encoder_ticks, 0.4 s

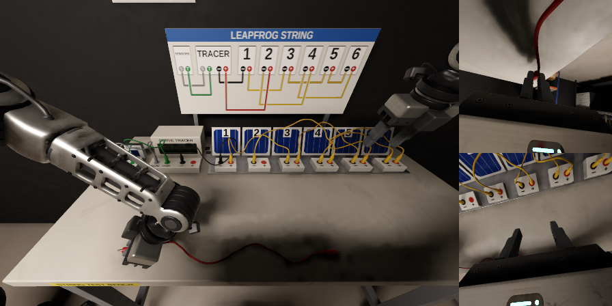R joints 130 69 -118 97 98 -85 25, 468 -389 217, 26 0 -97, 0 -100 0, 59. L joints 105 22 -130 127 90 -96 14, 290 229 38, -1 68 -74, -100 -5 -3, 10. Torso joints 429. Base. Head 0 37. Camera 127 0 436, 80 0 -60, 0 -100 0
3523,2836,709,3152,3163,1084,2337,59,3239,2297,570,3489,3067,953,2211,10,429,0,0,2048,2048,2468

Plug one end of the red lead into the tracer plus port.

3523,2836,709,3152,3163,1085,2337,59,3308,2397,642,3461,3065,1004,2271,0,429,0,0,2048,2048,2468
